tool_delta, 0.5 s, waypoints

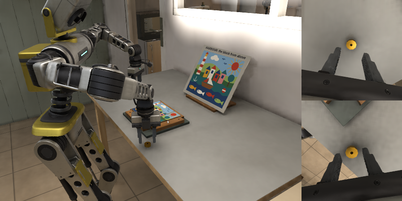R -41 567 846, 0 100 0, 100 0 3, 45. L -105 527 1353, 0 100 0, -47 0 -88, 46. Base. Camera 601, -2 42 91, 100 5 0

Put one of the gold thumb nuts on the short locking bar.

R500500514500500500500 L500500500 B500500500
